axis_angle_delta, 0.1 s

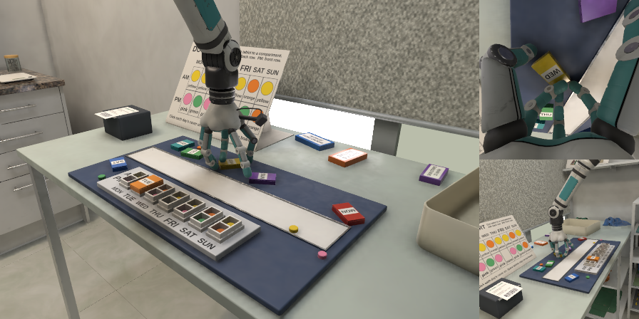R 654 166 31, -1 1 -100, -87 49 1, 63, tips 0 -65 146, 111 -36 130, 16 22 147, -16 21 146, 7 2 133. Base. Camera 151 -470 383, 61 69 -40, 75 -66 -1

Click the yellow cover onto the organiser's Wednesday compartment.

position: 0.0 0.0 0.0; gripper: 4.9; thumb: 0.0 1.4 0.0; index: 0.1 0.0 -0.1; middle: -0.3 -0.4 0.0; ring: 0.2 -0.3 0.0; little: 0.0 -0.1 0.0
base: 0.0 0.0 0.0
